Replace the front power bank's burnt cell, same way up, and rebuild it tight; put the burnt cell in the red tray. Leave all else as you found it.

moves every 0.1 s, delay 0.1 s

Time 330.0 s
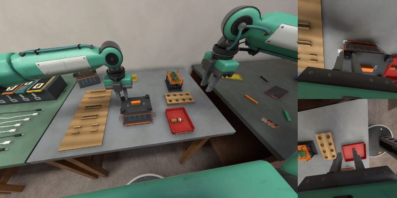C545 R559567336500600500515500401031e641529296 L467590340501600500600499496021e380539307 E492545

L499500499500559500500e502509503
L499500499500560500500
L499500499500560501500
L499500499500559501500e502508503
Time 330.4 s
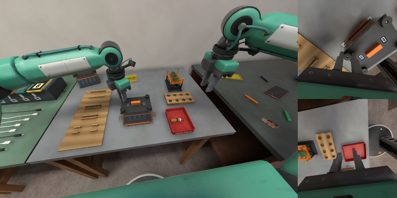C545 R559567336500600500515500401031e641529296 L467590340501600499558499419021e380543308 E492545

L500500499500560500500
L500500499500560500500
L499500499500561500500e501508502
L499500499500560500500
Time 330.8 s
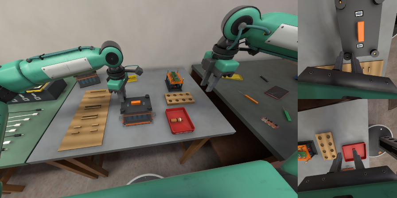C545 R559567336500600500515500401031e641529296 L467590340500600499473499404021e380547309 E492545

L499500499500560500500
L499500499500559500500e502506502
L499500499500559500500
L499500499500559500500
